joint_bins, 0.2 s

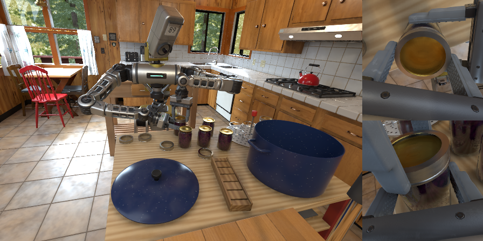R joints 62 29 -100 118 1 -13 -121, 314 135 58, 13 96 -25, 99 -14 0, 67. L joints 87 45 -82 131 -88 96 58, 313 134 103, 0 0 -100, -47 -88 0, 69. Torso joints 397. Base. Camera 1197 34 482, -91 11 -41, 10 99 5

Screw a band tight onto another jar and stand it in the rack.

136 127 122 123 131 140 128 125 128 128 128 129 127 128 44 134 128 128 128 128
